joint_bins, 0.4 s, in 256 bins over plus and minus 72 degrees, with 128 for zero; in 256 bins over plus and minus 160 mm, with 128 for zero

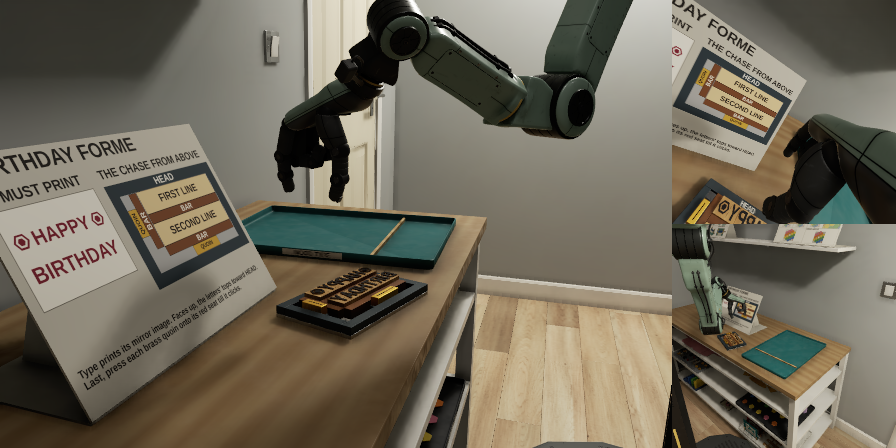R joints -62 20 96 -36 -97 57, 445 447 180, 4 0 -100, 99 -10 4, 46, tips 20 11 149, 20 100 150, 8 52 89, -13 48 79. Torso joints 725. Base. Camera -53 1205 349, 50 -83 -24, -86 -51 0

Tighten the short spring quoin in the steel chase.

done
